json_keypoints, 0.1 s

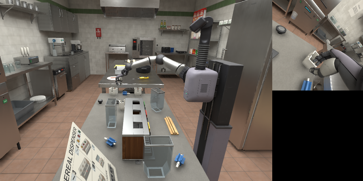R 618 -446 135, 0 0 -100, 91 -42 0, 16, tips 13 25 105, 20 53 105, 5 54 106, -8 34 56. Base. Camera 492 961 563, -3 -94 -33, -100 2 2
{"arm": {"points": [617.7, -446.0, 254.8, 601.9, -438.4, 134.7, 634.5, -453.6, 134.9], "thumb": [12.6, 24.9, 105.0], "index": [20.0, 53.4, 105.4], "middle": [4.9, 53.5, 105.5], "ring": [-8.5, 33.8, 55.6]}, "base": [0.0, 0.0, 0.000]}

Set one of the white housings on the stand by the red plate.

{"arm": {"points": [617.9, -445.4, 254.9, 601.9, -437.8, 134.8, 635.1, -453.3, 135.0], "thumb": [12.7, 24.3, 105.0], "index": [20.0, 53.3, 105.4], "middle": [4.9, 53.4, 105.5], "ring": [-8.5, 33.9, 55.0]}, "base": [26.4, -33.4, -0.002]}
